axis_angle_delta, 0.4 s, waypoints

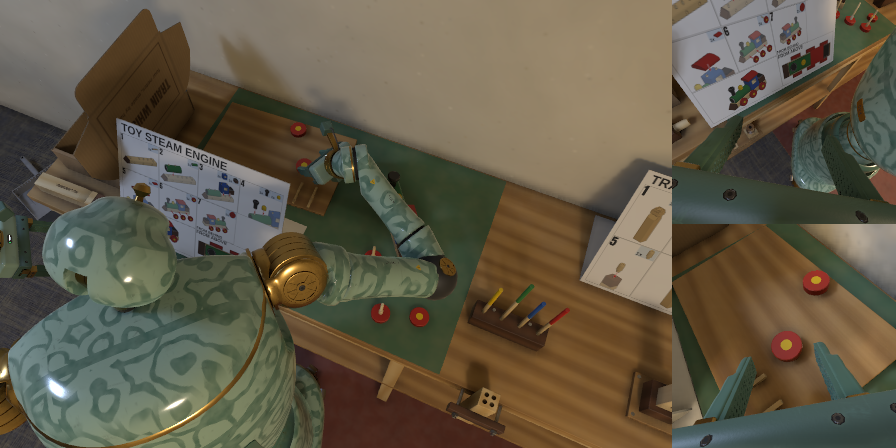R 452 -413 78, 66 24 -71, 33 -94 0, 62. L 369 143 218, -5 -71 -70, -100 7 0, 84. Base. Camera -233 -185 1131, 42 -18 -89, -40 -91 -1

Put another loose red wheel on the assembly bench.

right position: 3.7 1.3 -4.9; rotation: 0.15 -0.10 0.98 0.5
left position: 0.0 0.0 0.0
